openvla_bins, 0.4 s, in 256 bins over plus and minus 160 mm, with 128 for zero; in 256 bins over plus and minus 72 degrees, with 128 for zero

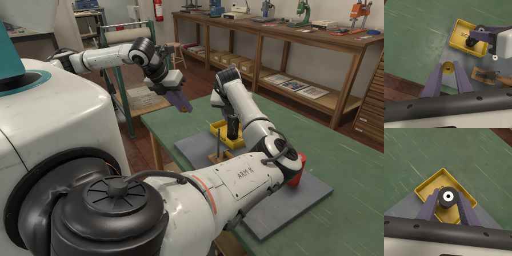R 161 -37 867, 22 39 90, 94 14 -30, 43. L -25 -72 812, 44 55 71, 81 9 -58, 29. Base. Camera 550, -4 -84 -54

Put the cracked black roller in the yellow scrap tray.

128 129 129 128 128 128 140 128 128 128 128 128 128 0 128 128 128
